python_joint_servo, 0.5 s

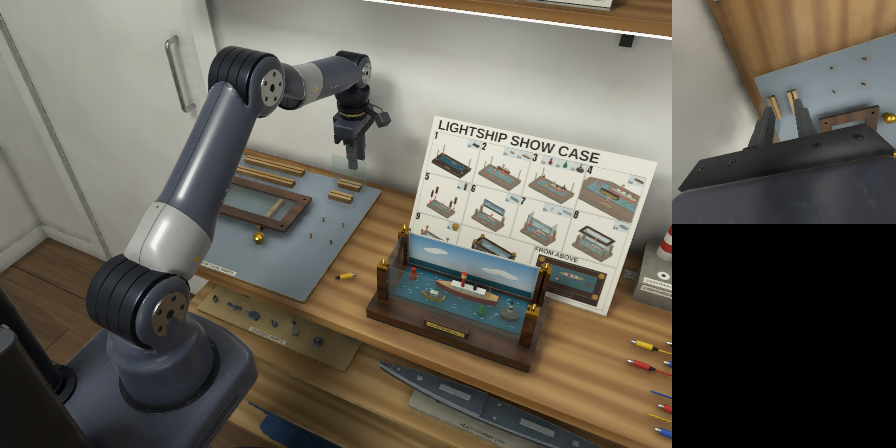R joints 2 62 44 0 73 86, 687 -25 132, 2 -1 -100, -100 -3 -2, 29. Torso joints 575. Base. Camera -258 -539 877, 64 40 -66, 48 -88 -6
arm.servo_j([0.039, 1.083, 0.767, -0.008, 1.273, 1.507])
arm.gripper.move(0.029)
torso.move(0.575)
base.move(0.000, 0.000, 0.000)

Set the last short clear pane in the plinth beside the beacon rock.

arm.servo_j([-0.029, 1.208, 0.540, -0.006, 1.368, 1.573])
